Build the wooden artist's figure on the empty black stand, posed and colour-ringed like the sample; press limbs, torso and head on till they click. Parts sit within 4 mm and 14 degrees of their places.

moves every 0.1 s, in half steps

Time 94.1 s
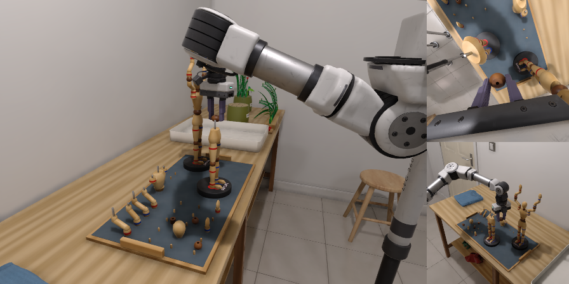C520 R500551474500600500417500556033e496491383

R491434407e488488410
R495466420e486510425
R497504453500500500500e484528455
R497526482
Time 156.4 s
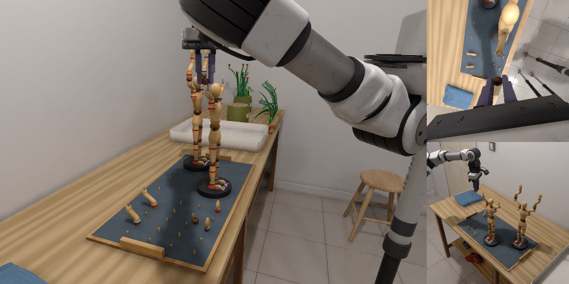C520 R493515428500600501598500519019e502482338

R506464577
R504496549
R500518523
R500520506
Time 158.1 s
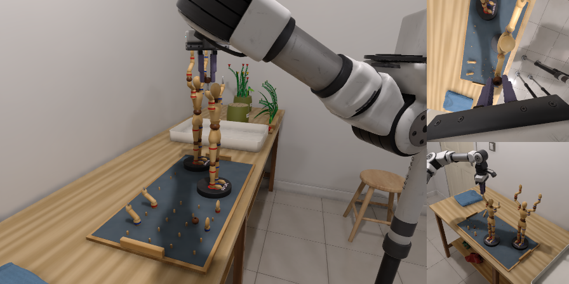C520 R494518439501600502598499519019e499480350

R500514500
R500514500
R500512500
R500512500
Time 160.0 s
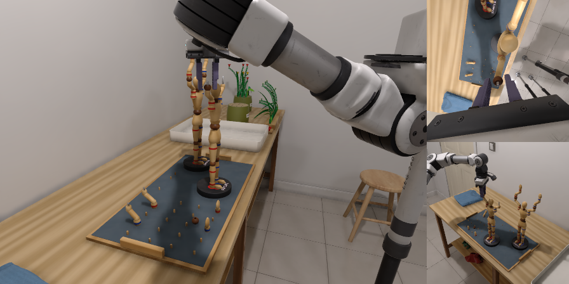C520 R494522439501600502598499519030e498482349

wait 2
R500490500e497504505
R500476500e491514511
R500460500e493510512
R499452496e501496510
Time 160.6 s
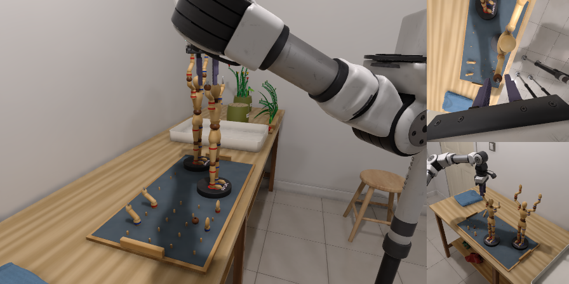C520 R494518439501600502598499519030e497484350

R496460478498502501500
R490478453498504501500
R475514430500506500500
R458552421500508500504
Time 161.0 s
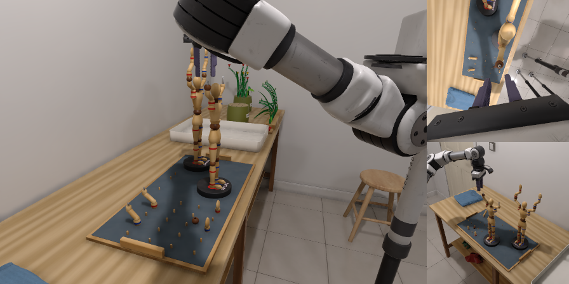C520 R492513433501600501598499518030e499484344

R451584427500510500500
R451602439500510500500
R455612453500510500500
R461620461500510500500
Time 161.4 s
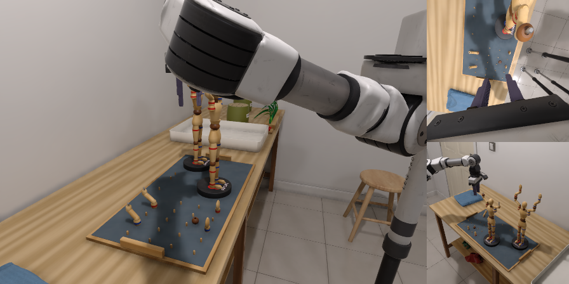C520 R482533418501600501599499510034e497497330

R473626471500510500500
R484628475501512502500
R498628480501512502500
R509628483500510500500
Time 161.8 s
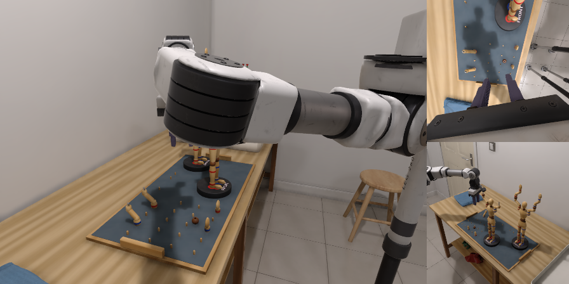C520 R478559412500600501600500502034e497511323

R521628486500510500500
R530628487500510500500
R533624490501508502500
R532618495500506500500e505564490
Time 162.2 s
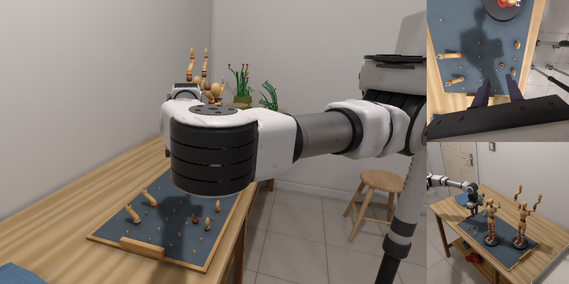C520 R482582409501600500600499496034e498523320

R524598497500504500500e505556494
R514574498500504500500
R504544499
R500518500
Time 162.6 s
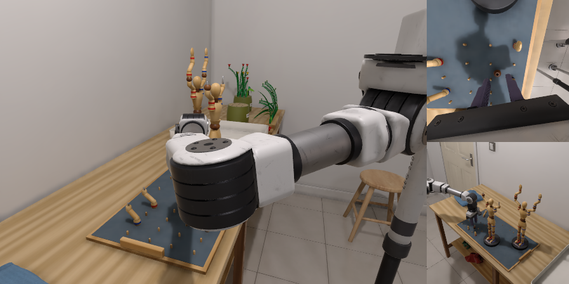C520 R486601409500600500600500493034e499532319

hold
hold
R499506496
R498514494
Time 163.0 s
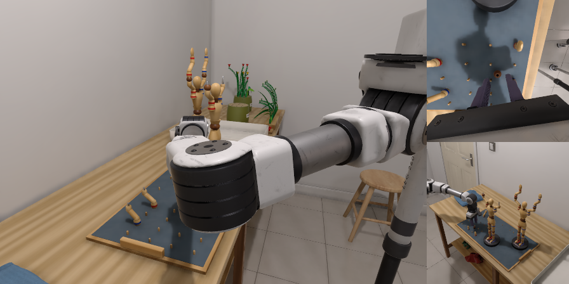C520 R486603408500600500600500493034e499533319

R498522494
R499526498
R500536500
R500544500
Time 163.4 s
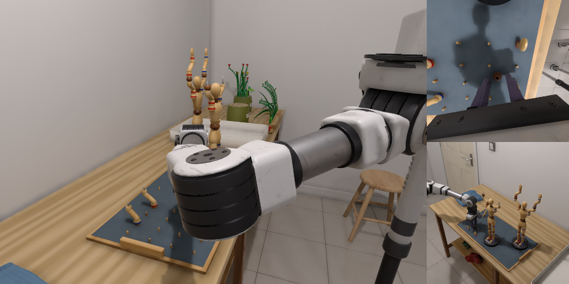C520 R485608408500600500600500493034e499535319

R500536500
R500522500
R500510500
hold
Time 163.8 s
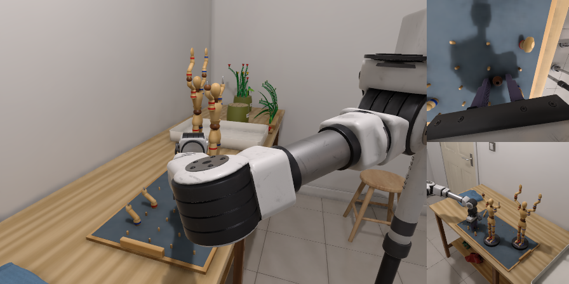C520 R485613408500600500600500493034e499538320

hold
R500500500500500500466
hold
hold
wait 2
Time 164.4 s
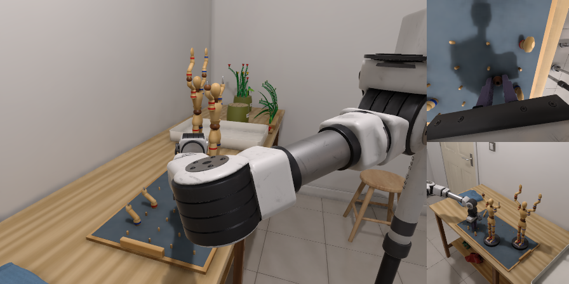C520 R485613407500600500600500493020e499538320

hold
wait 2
R500482500
R502462501
R509440503
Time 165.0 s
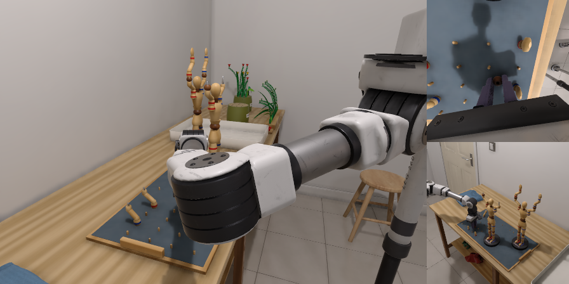C520 R485611408500600500600500493019e499536319

R519426507e497470497
R537410514
R558396520
R571388529
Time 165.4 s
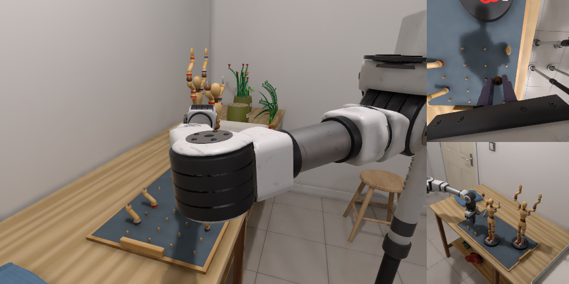C520 R491595410500600500600500493019e498528320

R574386532
R572384537
R567382543
R559382551e479440571
